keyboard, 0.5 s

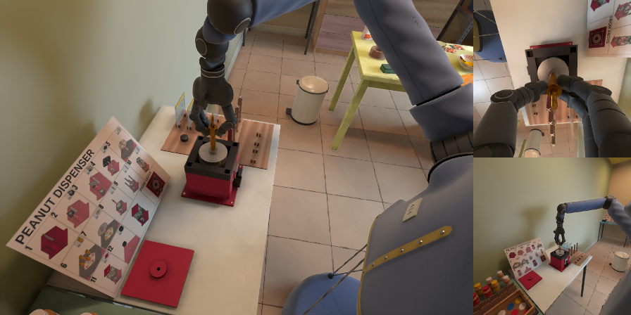R -42 532 596, 0 100 0, -94 0 35, 17, tips 0 -20 176, 15 18 178, -15 20 178. Base. Camera 788, 4 74 67, 100 -5 0

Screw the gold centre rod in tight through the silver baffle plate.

> r2 q5 x1 thumb 0 -11 4 index 0 9 2 middle 0 8 2
